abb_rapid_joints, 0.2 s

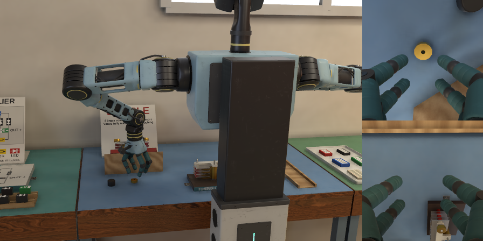R joints 61 76 -78 133 -104 78 56, 344 -240 158, 0 9 -100, -100 -1 0, 50, tips 18 -33 131, 19 33 131, -19 33 131, -19 -33 131. L joints 73 80 -114 124 -119 55 98, 326 300 47, 6 -6 -100, 71 71 0, 36, tips 19 26 131, 19 -26 131, -19 -26 131, -19 26 131. Torso joints 758. Base. Camera -1187 435 666, 95 -19 -26, -19 -98 2
T_ROB_R: MoveAbsJ [60.7,76.2,-77.7,132.7,-103.5,78.5,56.0], vmax, fine, tool0;
T_ROB_R: g_MoveTo 50.1;
T_ROB_R: Set_thumb [18.5,-33.1,130.5];
T_ROB_R: Set_index [18.6,33.1,130.9];
T_ROB_R: Set_middle [-18.6,33.0,130.8];
T_ROB_R: Set_ring [-18.6,-33.1,130.7];
T_ROB_L: MoveAbsJ [73.4,80.0,-113.9,124.5,-118.9,55.0,98.2], vmax, fine, tool0;
T_ROB_L: g_MoveTo 36.2;
T_ROB_L: Set_thumb [18.6,26.3,131.0];
T_ROB_L: Set_index [18.6,-26.1,131.4];
T_ROB_L: Set_middle [-18.6,-25.8,131.0];
T_ROB_L: Set_ring [-18.6,25.7,131.0];
Set_torso [757.8];
Set_base [0.0,0.0,0.0];

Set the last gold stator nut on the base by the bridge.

T_ROB_R: Set_index [18.6,33.2,131.0];
T_ROB_R: Set_middle [-18.6,33.1,130.9];
T_ROB_R: Set_ring [-18.6,-33.2,130.8];
T_ROB_L: MoveAbsJ [73.2,79.8,-113.9,124.4,-119.2,54.7,98.5], vmax, fine, tool0;
T_ROB_L: Set_thumb [18.4,26.6,131.0];
T_ROB_L: Set_index [18.6,-26.7,131.3];
T_ROB_L: Set_middle [-18.6,-25.4,131.1];
T_ROB_L: Set_ring [-18.6,25.4,131.1];
Set_base [0.1,0.1,0.0];
